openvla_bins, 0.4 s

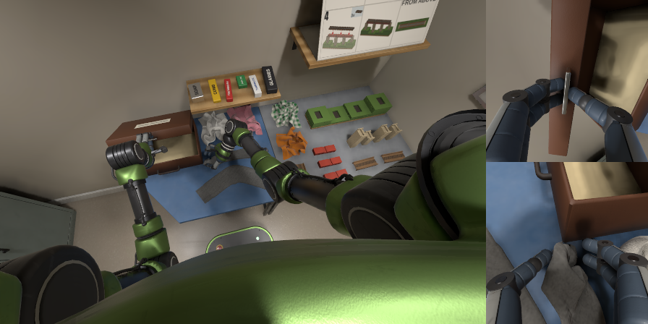R -169 -14 981, -66 26 70, -10 -96 26, 40, tips 0 -29 146, 12 28 147, -12 28 147. L -371 -86 792, -21 -55 81, 12 80 58, 3, tips 0 9 143, 12 -11 146, -12 -11 145. Base. Camera 939, 0 -41 -91

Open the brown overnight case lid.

128 128 128 128 128 128 81 128 128 128 128 128 128 128 128 128 127 121 124 125 128 128 0 128 128 128 128 129 127 128 129 128 128 128 128
